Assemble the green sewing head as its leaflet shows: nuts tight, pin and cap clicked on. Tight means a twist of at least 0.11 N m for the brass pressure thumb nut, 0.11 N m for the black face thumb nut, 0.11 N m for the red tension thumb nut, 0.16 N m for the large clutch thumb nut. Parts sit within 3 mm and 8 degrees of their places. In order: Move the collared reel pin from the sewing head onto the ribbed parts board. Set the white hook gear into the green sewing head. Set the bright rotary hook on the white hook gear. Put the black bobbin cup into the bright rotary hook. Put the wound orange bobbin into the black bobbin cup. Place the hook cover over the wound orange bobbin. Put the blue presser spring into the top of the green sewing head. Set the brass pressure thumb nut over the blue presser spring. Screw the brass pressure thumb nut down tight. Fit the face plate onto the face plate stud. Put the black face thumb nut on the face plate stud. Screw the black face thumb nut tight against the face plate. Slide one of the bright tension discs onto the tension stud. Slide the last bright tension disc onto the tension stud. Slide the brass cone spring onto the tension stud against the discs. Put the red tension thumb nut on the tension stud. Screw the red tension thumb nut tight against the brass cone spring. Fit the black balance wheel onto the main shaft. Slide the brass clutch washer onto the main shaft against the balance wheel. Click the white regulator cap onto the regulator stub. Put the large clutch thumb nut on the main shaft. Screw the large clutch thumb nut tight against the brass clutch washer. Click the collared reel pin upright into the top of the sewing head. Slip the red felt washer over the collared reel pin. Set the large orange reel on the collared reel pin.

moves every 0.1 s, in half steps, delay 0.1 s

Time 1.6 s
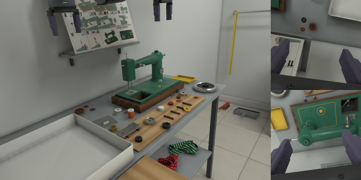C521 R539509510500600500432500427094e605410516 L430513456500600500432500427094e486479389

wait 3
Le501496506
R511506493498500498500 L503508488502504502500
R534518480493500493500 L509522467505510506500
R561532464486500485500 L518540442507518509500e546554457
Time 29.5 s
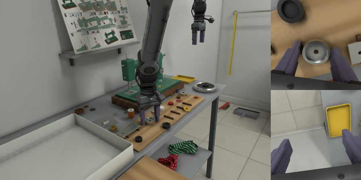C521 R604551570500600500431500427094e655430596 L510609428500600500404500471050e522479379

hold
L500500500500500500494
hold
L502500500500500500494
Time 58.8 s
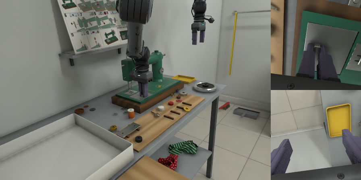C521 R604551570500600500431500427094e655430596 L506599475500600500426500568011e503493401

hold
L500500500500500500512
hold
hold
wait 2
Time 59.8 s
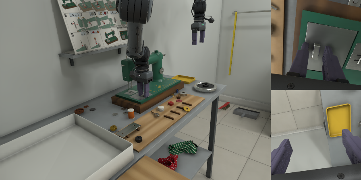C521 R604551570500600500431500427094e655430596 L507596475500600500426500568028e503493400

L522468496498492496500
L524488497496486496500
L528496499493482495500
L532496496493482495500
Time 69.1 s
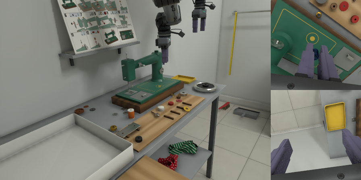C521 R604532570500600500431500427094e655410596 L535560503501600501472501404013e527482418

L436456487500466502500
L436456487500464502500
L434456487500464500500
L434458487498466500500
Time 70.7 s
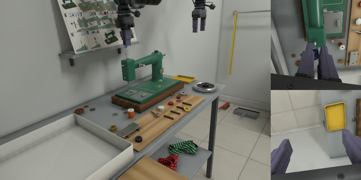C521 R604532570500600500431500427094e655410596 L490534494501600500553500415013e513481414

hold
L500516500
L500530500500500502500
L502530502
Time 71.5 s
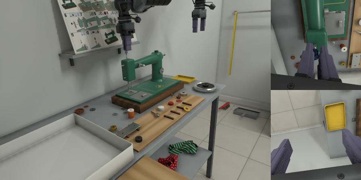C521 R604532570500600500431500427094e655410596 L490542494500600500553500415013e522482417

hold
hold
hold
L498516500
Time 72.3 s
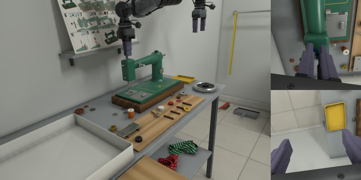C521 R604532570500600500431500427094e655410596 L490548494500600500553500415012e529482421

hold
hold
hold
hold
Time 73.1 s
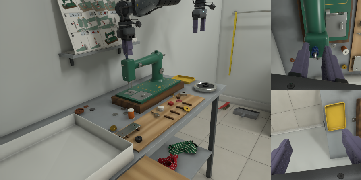C521 R604532570500600500431500427094e655410596 L490545494499600500553501415025e528482420

L551476452512514515500
L571492436516518518500
L571498430519518522500e639424396
L564506424517518526500e606400386
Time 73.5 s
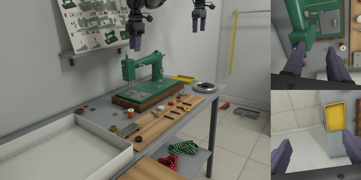C521 R604532570500600500431500427094e655411596 L503540481486598512541517410040e540471396

L552516422517520526500e542396385
L529532420510522519500e491416404
L505548421501524510500
L476562428492524501500
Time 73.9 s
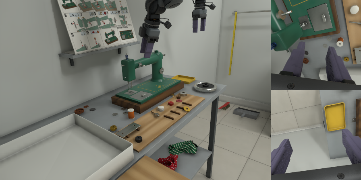C521 R604532570500600500431500427094e655410596 L510547464475594522522528407040e541453376

L456570432487522493500
L445572438485520492500
L441572440485518494500
L441572442487518493500
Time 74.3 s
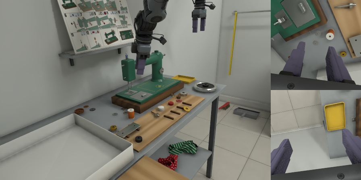C521 R604532570500600500431500427094e655410596 L499563449482597516508517402040e528453373

L441570442489518491500
L441570440489518491500
L443570442487520491500e444524522
L443572442487520491500
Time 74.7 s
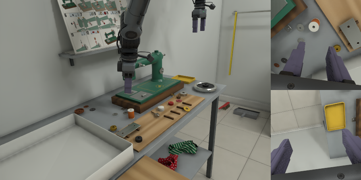C521 R604532570500600500431500427094e655410596 L486579436490599509494508400040e517457376

L441570442489520491500
L446568446489520489500
L450566449489520489500
L464566464493512493500
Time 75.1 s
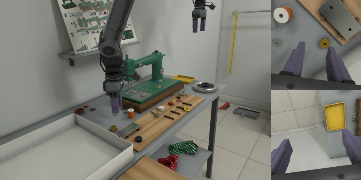C521 R604532570500600500431500427094e655410596 L474594424498600501479501402040e505464386

L479560478
L495538492
L498512496
hold
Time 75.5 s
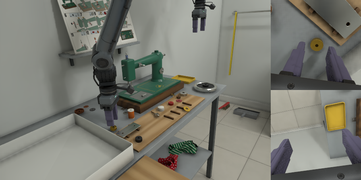C521 R604532570500600500431500427094e655410596 L471603421500600500478500402040e503469393

hold
L500518500
L500534498
L500538502500502500500
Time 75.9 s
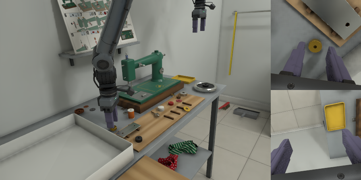C521 R604532570500600500431500427094e655411596 L471607421500600500478500402040e502471397

L500532500
L500518500
hold
hold
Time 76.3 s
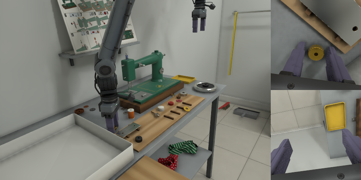C521 R604532570500600500431500427094e655410596 L471611421500600500477500403040e501474402

L500500498500500500494
hold
hold
L500500500500500500494
hold
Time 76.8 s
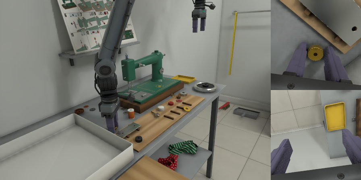C521 R604532570500600500431500427094e655410596 L471611421500600500477500403030e501474402

L500500500500500500494
hold
L500500500500500500494
hold
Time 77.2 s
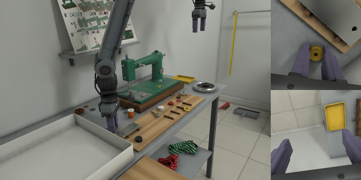C521 R604532570500600500431500427094e655410596 L471611421500600500477500403025e501474402

hold
L500496500
L500474500
L500450502500498500500
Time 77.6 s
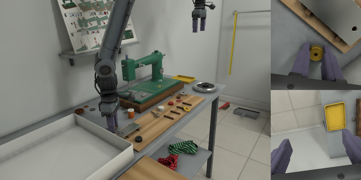C521 R604532570500600500431500427094e655410596 L471609421500600500477500403024e502473399

L501442510502494502500
L505442524504490504500e513470450
L509440543509484509500
L509434561513476513500
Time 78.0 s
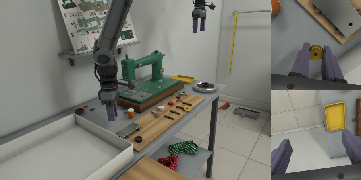C521 R604532570500600500431500427094e655410596 L472595426496600504485503401024e506466387

L514432569515472512500
L512430571517472512500
L512430571519472512500
L512428571519472512500
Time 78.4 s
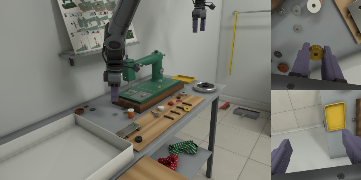C521 R604532570500600500431500427094e655410596 L474581440486598513503513401024e514462382

L512430571519472510500e543490487
L512430571519472508500
L514430571514472502500
L516434569509474495500
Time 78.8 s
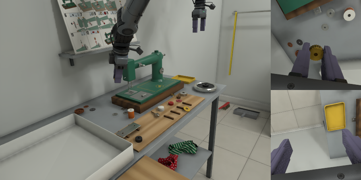C521 R604532570500600500431500427094e655410596 L478564458476594522526528408024e526461380

L516434569501474488500
L519434566494474483500
L520434568492474481500
L521436566490472479500
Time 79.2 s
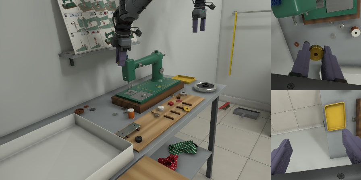C521 R604532570500600500431500427094e655411596 L482549472483597516547522415024e534468390

L519436566488472481500
L521436566488472481500
L519440562488474481500
L518450554488476483500
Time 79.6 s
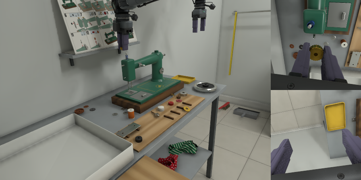C521 R604532570500600500431500427094e655411596 L486535487495600505566507425024e543477412

L512478539491482491500
L507506523496492496500
R500500498 L503512508498498498500
hold
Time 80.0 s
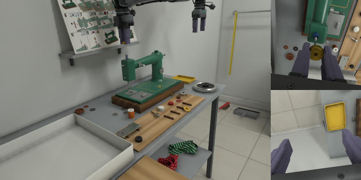C521 R604532570500600500431500427094e655411596 L488533493500600500573500431024e539480418

L500502500
hold
L500500500
hold
L500512500
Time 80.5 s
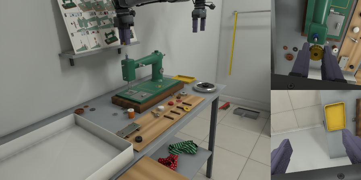C521 R604532570500600500431500427094e655411596 L488533493500600500573500431024e539480419

L500534500
L500544502
L500540500
L500532500
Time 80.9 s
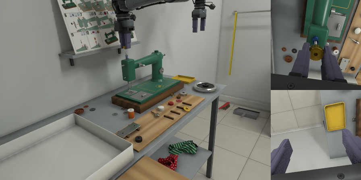C521 R604532570500600500431500427094e655411596 L488540493500600500573500431024e536480417

L500524500
L498514500
L500506500
hold
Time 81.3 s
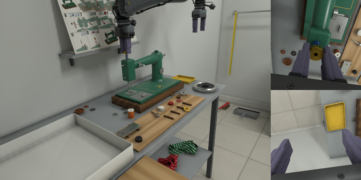C521 R604532570500600500431500427094e655411596 L488545493500600500573500431024e535481417

hold
L500500500500544500500
L500502500500588500500
L500504500500602500500
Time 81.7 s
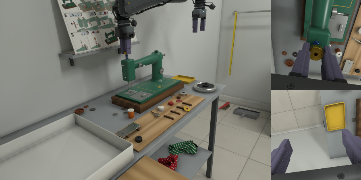C521 R604532570500600500431500427094e655410596 L488545493500600500555500416024e535481418

L500504500500602500500
L500504500500602500500
L500504502500604500500e493506525
L500506502500604500500
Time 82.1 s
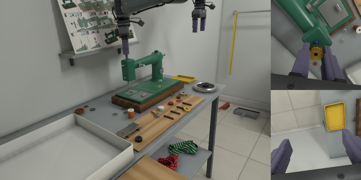C521 R604532570500600500431500427094e655410596 L488545493500600500479500402024e535482422

L500506502500604500500
L500504502500604500500
L500504502500604500500
L500504502500604500500e487504511
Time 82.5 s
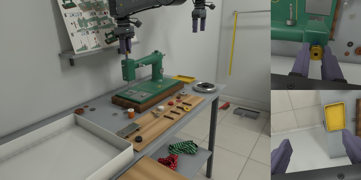C521 R604532570500600500431500427094e655410596 L488545493500600500421500439024e534482426

L500506502500604500500e490502499
L500506502500604500500e489502495
L500506502500604500500e489502493
L500504502500604500500e491502491
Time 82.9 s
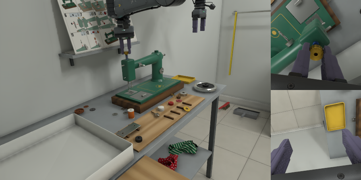C521 R604532570500600500431500427094e655410596 L488545493500600500403500524024e534483428

L500504502500604500500e489502491
L500504502500604500500e489502491
L500504502500604500500e489502493
L502504502500604500500e491502493
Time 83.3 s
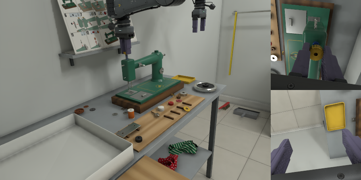C521 R604532570500600500431500427094e655410596 L488545493500600500449500586024e534483428

L502504500500602500500e493502493
L502504500500604500500e493502495
L502504500500604500500e493502495
L500504500500604500500e495500494
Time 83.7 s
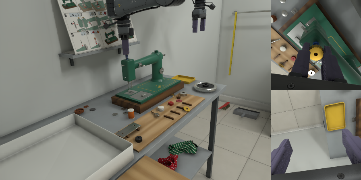C521 R604532570500600500431500427094e655410596 L488545493500600500526500597024e534483428

L500502500500604500500e495500494
L500502500500604500500e495500494
L500502500500604500500e496500498
L500502500500604500500e496502502
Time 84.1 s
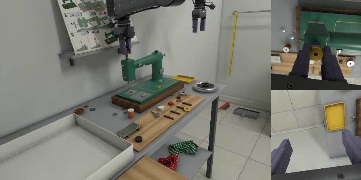C521 R604532570500600500431500427094e655410596 L488545493500600500587500549024e534483427

L500502500500596500500e496502504
L500502500500558500500
L500502500500520500500
hold
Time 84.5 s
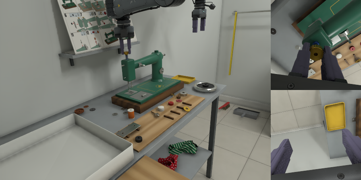C521 R604532570500600500431500427094e655411596 L488545493500600500600500496024e534483429

hold
L500502500500498500511
hold
hold
hold
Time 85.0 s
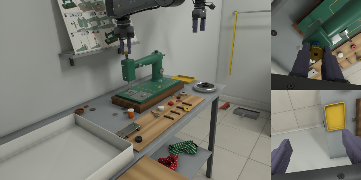C521 R604532570500600500431500427094e655411596 L488545493500600500600500494035e533483429

hold
hold
L500500500500476500500
L500500500500434500500
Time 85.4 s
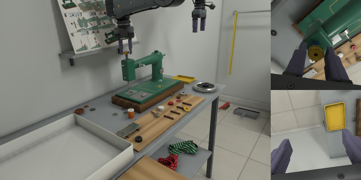C521 R604532570500600500431500427094e655411596 L488546493500600500600500502035e533483428

L500500500500408500500
L500500500500400500500
L500500500500398500500
L500498502500398500500
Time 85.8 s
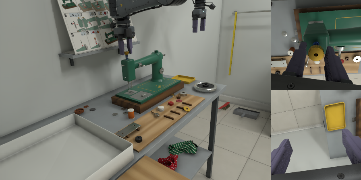C521 R604532570500600500431500427094e655410596 L488546493500600500572500569035e535482424

L500500500500398502500
L502500500500398502500
L500500498500400500500
L500500500500400500500
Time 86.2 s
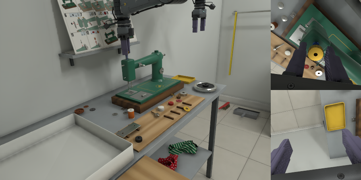C521 R604532570500600500431500427094e655410596 L488545493500600500502500600035e535481420

L500500500500398500500
L498500500500398502500
L500500500500400502500
L500500500500400500500
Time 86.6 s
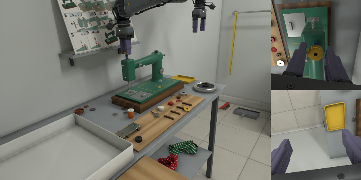C521 R604532570500600500431500427094e655411596 L488545493500600500431500572035e534481416

L500500500500398500500
L500500500500398500500
L500500500500400500500
L500500500500400500500
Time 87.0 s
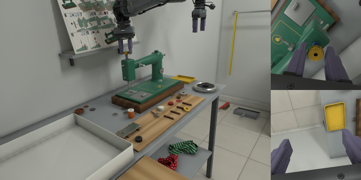C521 R604532570500600500431500427094e655411596 L488545493500600500400500502035e533480416

L500500500500400500500
L500500500500400500500
L500500502500398500500e481504506
L500500500500398500500
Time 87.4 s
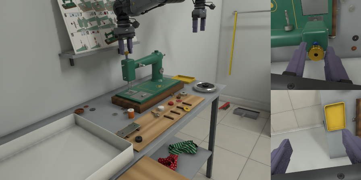C521 R604532570500600500431500427094e655411596 L488545493500600500428500431035e531481416

L500500500500400500500
L500500498500398500500
L500500500500398500500
L500500500498400500500
